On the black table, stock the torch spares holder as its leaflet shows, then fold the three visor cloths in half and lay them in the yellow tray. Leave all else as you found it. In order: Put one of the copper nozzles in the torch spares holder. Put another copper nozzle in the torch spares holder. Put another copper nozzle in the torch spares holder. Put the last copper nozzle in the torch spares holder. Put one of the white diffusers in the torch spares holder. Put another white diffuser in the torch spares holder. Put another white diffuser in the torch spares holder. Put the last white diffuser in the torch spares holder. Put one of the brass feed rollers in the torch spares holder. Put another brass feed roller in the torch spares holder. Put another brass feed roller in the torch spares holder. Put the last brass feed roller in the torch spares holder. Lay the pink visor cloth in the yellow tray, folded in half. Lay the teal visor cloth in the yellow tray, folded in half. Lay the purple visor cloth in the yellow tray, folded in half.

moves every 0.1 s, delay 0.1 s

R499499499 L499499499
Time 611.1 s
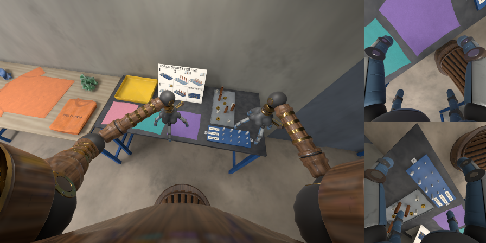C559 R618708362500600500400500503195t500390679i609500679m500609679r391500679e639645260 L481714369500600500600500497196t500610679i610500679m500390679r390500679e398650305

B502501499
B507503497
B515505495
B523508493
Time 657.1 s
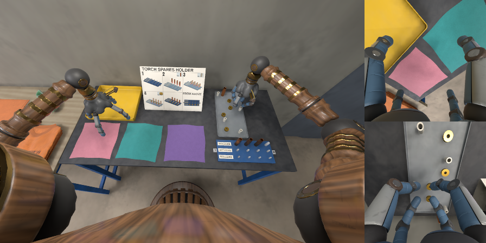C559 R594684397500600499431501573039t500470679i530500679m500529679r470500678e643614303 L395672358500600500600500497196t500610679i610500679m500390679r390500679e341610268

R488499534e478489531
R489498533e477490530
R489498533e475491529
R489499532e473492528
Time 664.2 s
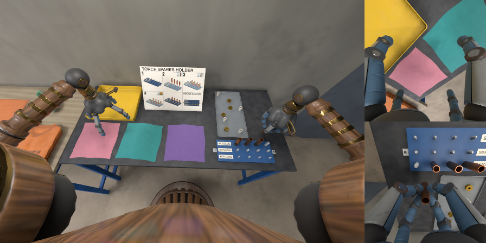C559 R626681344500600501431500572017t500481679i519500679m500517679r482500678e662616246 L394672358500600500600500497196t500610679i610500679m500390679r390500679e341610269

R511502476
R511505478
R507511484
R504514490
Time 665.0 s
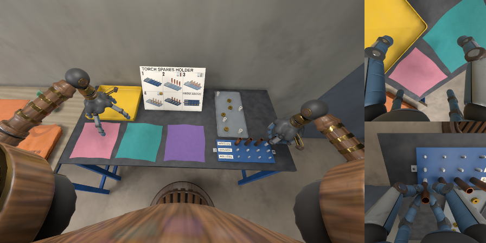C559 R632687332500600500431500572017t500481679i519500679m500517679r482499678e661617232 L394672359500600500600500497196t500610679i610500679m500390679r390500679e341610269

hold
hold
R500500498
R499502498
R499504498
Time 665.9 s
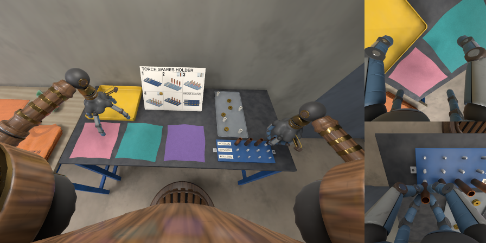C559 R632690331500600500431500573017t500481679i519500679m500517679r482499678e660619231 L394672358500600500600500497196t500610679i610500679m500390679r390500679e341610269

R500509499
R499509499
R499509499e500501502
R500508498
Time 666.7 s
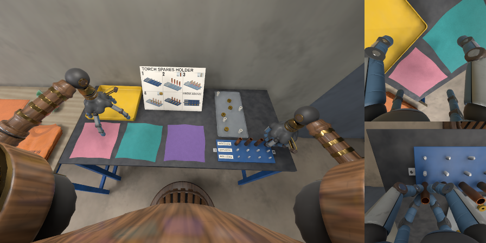C559 R632697332500600500431500572017t500481679i519500679m500517679r482499678e659621231 L394672358500600500600500497196t500610679i610500679m500390679r390500679e341610269

R499501498t500512494i483501490m504483490r516498491
Rt500504498i494500497m501494497r505499497
Rt500499500i501500500m500501500r499500500
Rt500499500i501500500m500501500r499500500
Rt500498500i502500500m501501500r499500500
Rt500498500i502500500m501502500r499500500
Rt500494499i506500500m501507499r495500499
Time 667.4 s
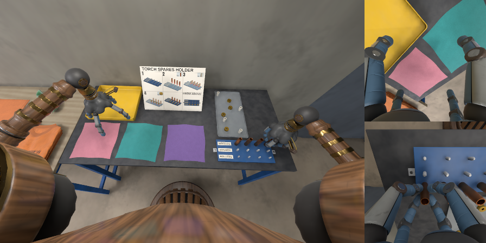C559 R632697332500600500431500572022t500478679i521500679m499520680r478500679e659621231 L394672358500600500600500497196t500610679i610500679m500390679r390500679e341610269

Rt500492500i509500500m500512499r490500500
Rm500509500r490500500
Rm500505500r495500500
Rt500499500r499500500
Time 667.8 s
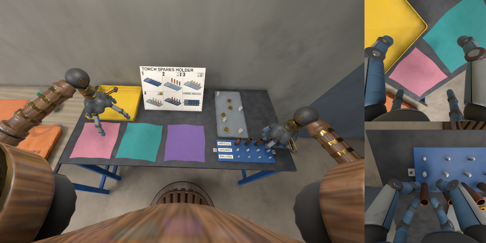C559 R632697331500600500431500573040t500470679i530500679m500530679r469500678e659621231 L394672359500600500600500497196t500610679i610500679m500390679r390500679e341610269

hold
hold
R500489499r501500500
R500479499
R499473499
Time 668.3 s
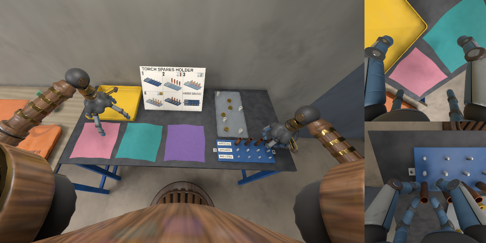C559 R632694331500600500431500573040t500470679i530500679m500530679r470500679e659620231 L394672358500600500600500497196t500610679i610500679m500390679r390500679e341610269

R497473501
R488479508
R478487514
R472494519
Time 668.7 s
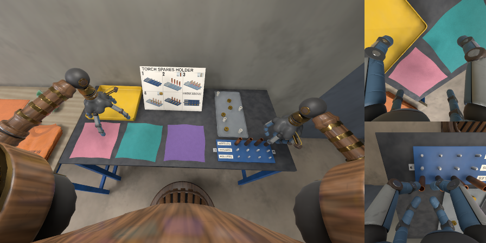C559 R628684334500600500431500573040t500470679i530500679m500530679r470500678e661617234 L394672359500600500600500497196t500610679i610500679m500390679r390500679e341610270

R470498520
R469499520
R470499519
R471499519
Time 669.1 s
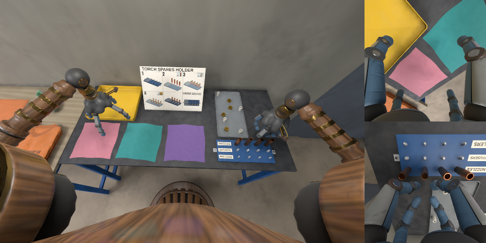C559 R615683343500600500431500573040t500470679i530500679m500530679r470500678e660620247 L394672358500600500600500497196t500610679i610500679m500390679r390500679e341610269

R471499518e494504532
R473500517e493503530
R476500516e492504528
R478499514e492504525
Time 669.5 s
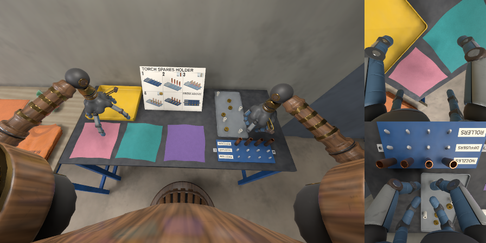C559 R602684352500600499431501573040t500470679i530500679m500530679r470500678e656622263 L394672358500600500600500497196t500610679i610500679m500390679r390500679e341610269

R482499511
R490499506
hold
R500499499
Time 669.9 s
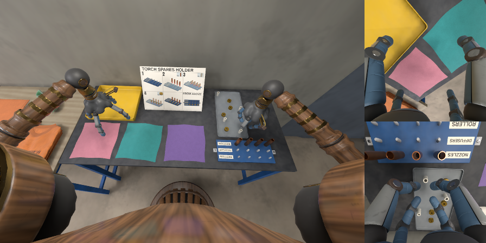C559 R597683355500600499431501573040t500470679i530500679m500530679r470500678e654623269 L395672358500600500600500497196t500610679i610500679m500390679r390500679e342610269

hold
R500500499i501500500r499500501
Rt500489504i517500505m500511504r484500505
Rt500464507i557500507m500537507r449500508
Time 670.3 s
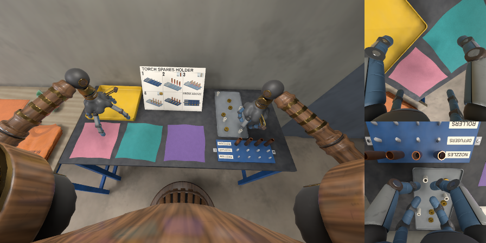C559 R597683355500600500431500573044t500468680i533500680m500532680r467500680e654623269 L394672358500600500600500497196t500610679i610500679m500390679r390500679e341610269

Rt500445505i582500497m500563504r407500492
Rt500442498i593500475m500566496r407500478
Rt500455493m500546493r440500476
Rr475500484
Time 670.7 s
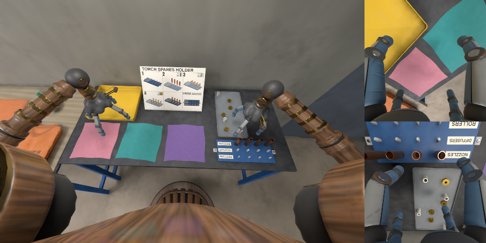C559 R597683355500600500431500573168t500408684i623500674m500595683r374500673e654623269 L394672358500600500600500497196t500610679i610500679m500390679r390500679e341610269

Rt500488496i513500490r489500492
Ri507500495m500503499r490500492
hold
Rt500504500m500499499r497500497
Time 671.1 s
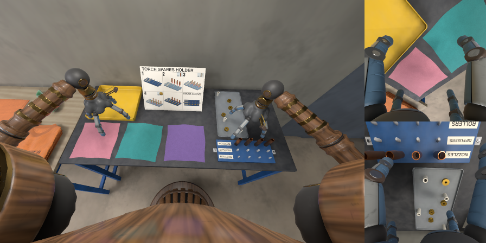C559 R597683355500600500431500573195t500389679i646500657m500609679r354500658e654623269 L394672358500600500600500497196t500610679i610500679m500390679r390500679e341610269

Rt500514500m500493499
R500500499m500489500
R500500499500501500500t500510500m500489500
R500501499t500506500m500488500
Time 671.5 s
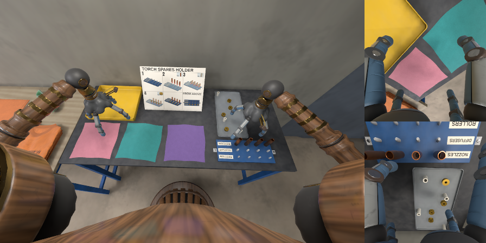C559 R597684355500600500431500573178t500403679i646500657m500600679r354500658e654623269 L394672358500600500600500497196t500610679i610500679m500390679r390500679e341610269

Rm500489500
R500500499500501500500t500505500m500489500
R500500499t500506500m500489500
R500501499t500507500m500489500
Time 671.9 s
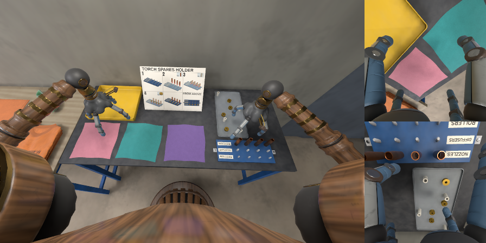C559 R597684355500600500432500574157t500409679i646500657m500587679r354500657e654624269 L394672358500600500600500497196t500610679i610500679m500390679r390500679e341610269

R501501499500501500500t500508500m500488500
R501501499t500508500m500488500
R500501499501501500500t500508500m500488500
R500501499501501500500t500507500m500488500
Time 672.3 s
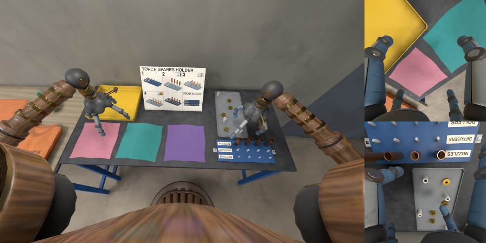C559 R597685355500600500433500574133t500419679i646500657m500572679r354500657e654624269 L394672358500600500600500497196t500610679i610500679m500390679r390500679e341610269

R500500498500501500500t500508500m500488500
R501500498500501500500t500508500m500488500
R501501499500501500500t500509500m500488500
R500501499500501500500t500511500m500488500
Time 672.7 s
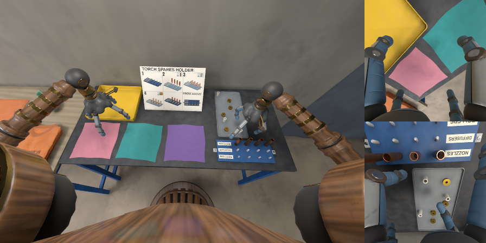C559 R597685355500600500434500576109t500429679i646500657m500558679r354500657e654625268 L395672358500600500600500497196t500610679i610500679m500390679r390500679e341610269

R500501499500501500500t500512500m500487500
R500501499500501500500t500512500m500487500
R500501499500501500500t500513500m500487500
R500500499500501500500t500513500m500487500
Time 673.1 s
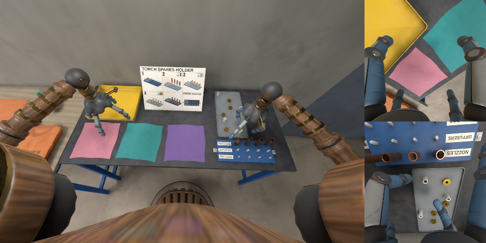C559 R597686355500600500436500577079t500444679i646500657m500543679r354500657e653625268 L394672358500600500600500497196t500610679i610500679m500390679r390500679e341610269

R501500499t500513500m500488500
R501500499500501500500t500513500m500494500
R500501499t500513499m500495499
Rt500513499
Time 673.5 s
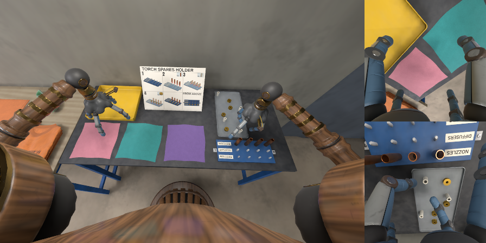C559 R597686355500600500437500578048t500463679i646500657m500531679r354500657e653626268 L394672358500600500600500497196t500610679i610500679m500390679r390500679e341610269

Rt500502498i498500501m500492497r501500501
Rt500500501i499500500m500499500r500501500
Rt500500501m500499500
Rt500508498i498500502m500494497r503500503
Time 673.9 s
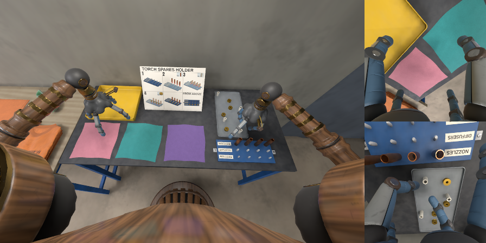C559 R597686355500600500437500577040t500467679i645500658m500527678r354500658e653626268 L394672358500600500600500497196t500610679i610500679m500390679r390500679e341610269

R501500499t500502500i501500499m500501501r499500500
R501506499t500502499i501500500m500498499r500499500
R500514499t500505498i497500503m500493497r503500503
R500520499t500500501i501500500m500503501r499500499
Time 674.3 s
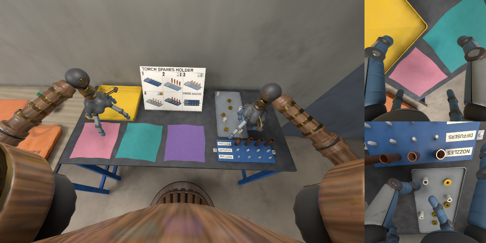C559 R597689355500600500437500577034t500471678i646500658m500525677r356500659e653626268 L395672358500600500600500497196t500610679i610500679m500390679r390500679e341610269

R500522499
R501523499t500497502r497500497
R501523499
R500522499
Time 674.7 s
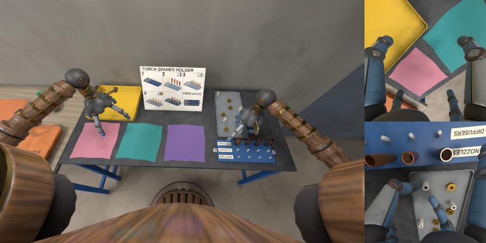C559 R597699355500600499437500577037t500471679i645500658m500528678r354500658e651630266 L394672358500600500600500497196t500610679i610500679m500390679r390500679e341610269

R500519498
R500511499
hold
hold
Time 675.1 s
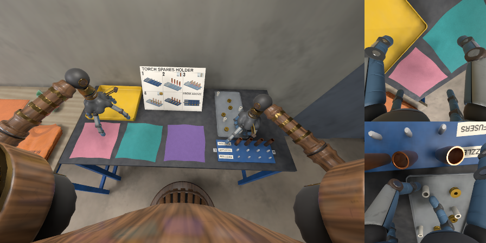C559 R597706355500600499437500577037t500471679i646500658m500528679r354500658e649633265 L394672358500600500600500497196t500610679i610500679m500390679r390500679e341610269

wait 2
Rt500505500m500496500
hold
Rt500505500m500495500
Rt500505500m500495500
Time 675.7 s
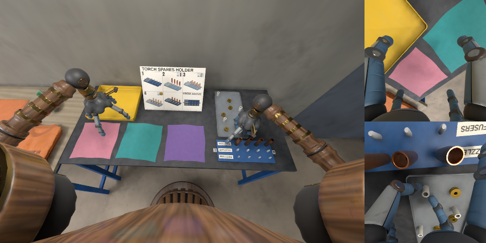C559 R597705355500600500437500577030t500476679i646500658m500525679r354500658e649633265 L394672358500600500600500497196t500610679i610500679m500390679r390500679e341610269

Rt500505500m500495500
Rt500505500m500495500
Rt500505500m500495500
Rt500505500m500495500
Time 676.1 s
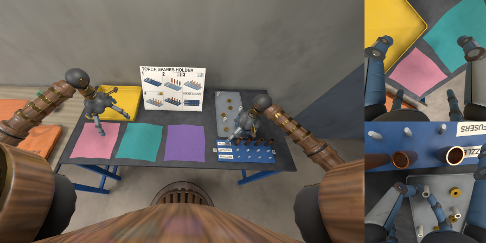C559 R597705355500600500437500577017t500482679i646500658m500519679r354500658e649633265 L394672358500600500600500497196t500610679i610500679m500390679r390500679e341610269

Rt500505500m500495500
Rt500503498m500495497
Rt500506495i496500503m500490493r505500505
Rt500510493i493500506m500484490r508500506
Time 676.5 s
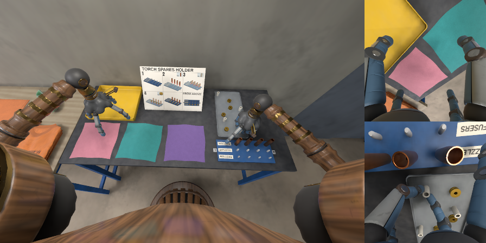C559 R597705355500600500437500577014t500484680i646500658m500518679r354500658e649633265 L395672358500600500600500497196t500610679i610500679m500390679r390500679e341610269

Rt500511493i492500506r508500506
Ri492500506r508500506
Ri492500506r508500506
Ri492500505m500485491r508500505
